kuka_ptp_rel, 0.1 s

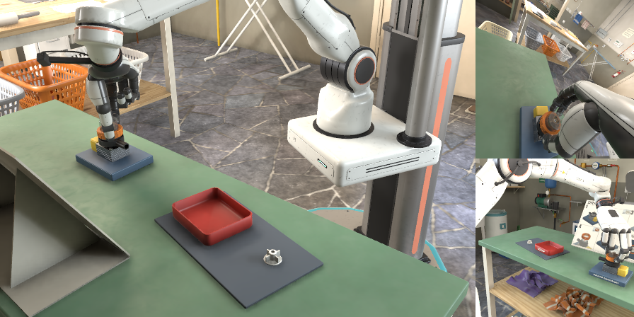R joints -12 37 66 -71 112 79, 699 1 878, 0 0 -100, -17 -99 0, 55, tips 21 29 176, 34 105 177, 9 106 177, -14 57 93, -30 56 84. Torso joints 350. Camera 798 1101 1355, -31 -82 -47, -93 36 -2

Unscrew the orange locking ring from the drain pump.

PTP_REL {A1 -0.01, A2 0.05, A3 -0.06, A4 -0.01, A5 0.03, A6 -0.01}
GRIP(60.5)
